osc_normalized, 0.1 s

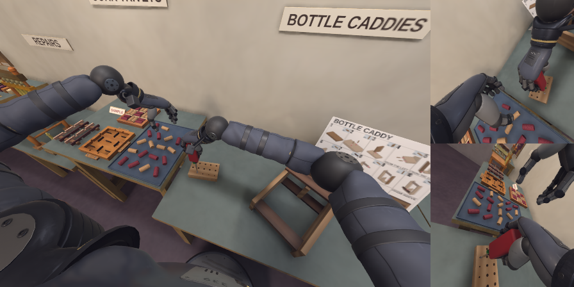R 453 251 199, -1 7 -100, 30 95 7, 31, tips -7 23 120, 23 65 124, 6 73 125, -12 72 122, -27 68 109. L 470 359 313, 0 -1 -100, -88 48 0, 59, tips 15 -10 124, 21 -83 125, 4 -83 125, -13 -83 121, -27 -86 109. Base. Head 20 47. Camera 123 27 673, 64 23 -73, 34 -94 0

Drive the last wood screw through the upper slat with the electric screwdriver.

[0.000, 0.000, 0.000, 0.000, 0.000, 0.000, 0.67, 0.000, 0.000, 0.000, 0.000, 0.000, 0.000, 0.000, 0.000, 0.000, 0.000, 0.000, 0.000, 0.000, 0.000, 0.000, 0.000, 0.000, 0.000, 0.000, 0.000, 0.000, -0.22, 0.000, 0.000, 0.000, 0.000, 0.000, 0.000, 0.000, 0.000, 0.000, 0.000, 0.000, 0.000, 0.000, 0.000, 0.000, 0.000, 0.000, 0.000, 0.000, 0.000]
